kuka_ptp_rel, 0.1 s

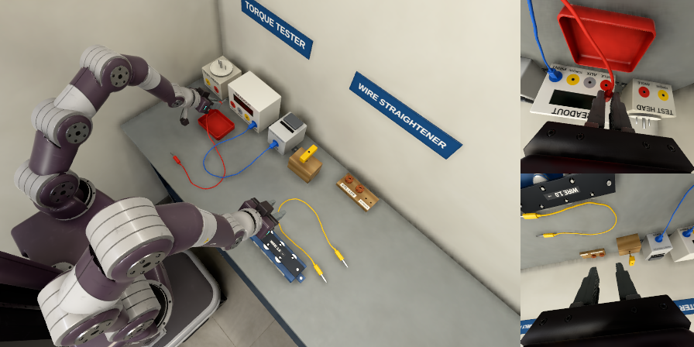R joints 5 -4 41 121 -8 -26 4, 471 -211 217, 74 0 -67, 0 100 0, 32. L joints 14 48 14 91 -30 -19 19, 634 295 108, 70 1 -71, -1 100 0, 14. Torso joints 767. Base. Camera 222 -389 996, 33 33 -88, 74 -67 3

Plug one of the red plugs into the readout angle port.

R: PTP_REL {A1 0.04, A2 -0.08, A3 0.01, A4 0.10, A5 -0.06, A6 -0.05, A7 0.03}
L: PTP_REL {A1 0.13, A2 1.82, A3 0.49, A4 -1.41, A5 0.53, A6 -1.14, A7 -1.03}
L: GRIP(0.0)
